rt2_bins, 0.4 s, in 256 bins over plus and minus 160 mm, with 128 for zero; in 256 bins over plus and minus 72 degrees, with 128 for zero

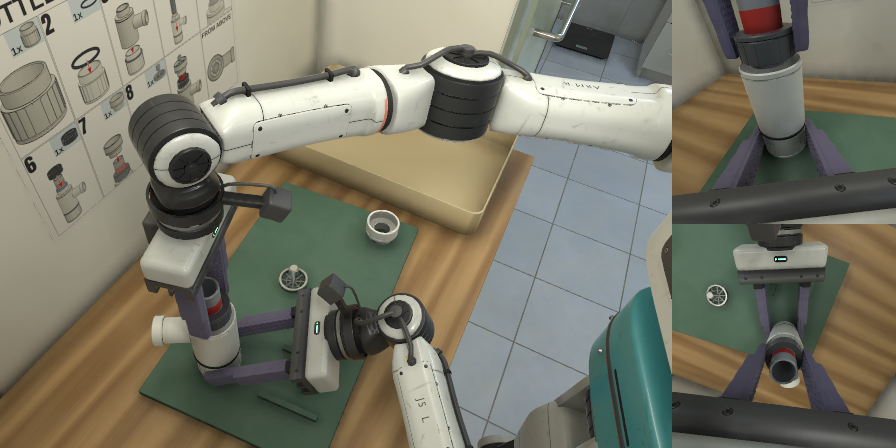R 596 -44 150, 0 -1 -100, 4 100 -1, 50. L 593 -45 31, 90 13 -42, 15 -99 0, 57. Base. Camera 423 278 711, 7 -65 -75, -98 -18 7

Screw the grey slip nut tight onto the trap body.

0 128 128 128 129 128 52 167 128 128 128 128 128 128 161 128 128 128
